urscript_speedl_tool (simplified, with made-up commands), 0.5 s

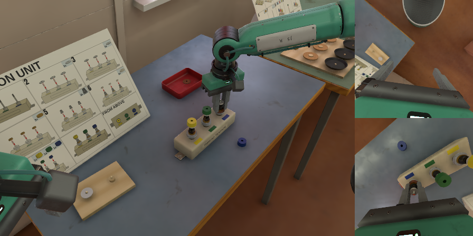R 112 563 637, -1 100 1, -91 0 -42, 19. L -187 329 122, 0 100 0, -24 0 -97, 110. Base. Camera 636, -2 69 72, 100 3 0

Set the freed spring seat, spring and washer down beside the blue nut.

right: speedl(in_tool([0.012, -0.008, -0.106, 0.00, 0.00, 0.00]), a=5)
right: rq_move(230)
left: speedl(in_tool([0.000, 0.000, 0.000, 0.00, 0.00, 0.00]), a=5)
left: rq_move(0)
set_base([0.000, 0.000, 0.000])
